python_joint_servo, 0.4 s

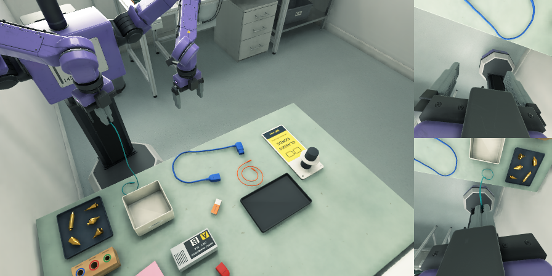R joints 147 7 46 80 1 -96 60, 496 -36 378, 0 0 -100, 23 -97 0, 5. L joints 152 51 29 114 -35 -86 63, 456 281 248, 0 0 -100, 0 -100 0, 94. Torso joints 770. Base. Camera 1081 -103 921, -50 38 -78, 60 80 0
right.servo_j([2.562, 0.115, 0.803, 1.405, 0.018, -1.677, 1.050])
right.gripper.move(0.005)
left.servo_j([2.645, 0.884, 0.505, 1.982, -0.612, -1.499, 1.104])
left.gripper.move(0.094)
torso.move(0.770)
base.move(0.000, 0.000, 0.000)

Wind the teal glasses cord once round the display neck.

right.servo_j([2.626, 0.113, 0.910, 1.163, 0.253, -2.116, 0.972])
right.gripper.move(0.000)
left.servo_j([2.645, 0.884, 0.505, 1.981, -0.612, -1.499, 1.103])
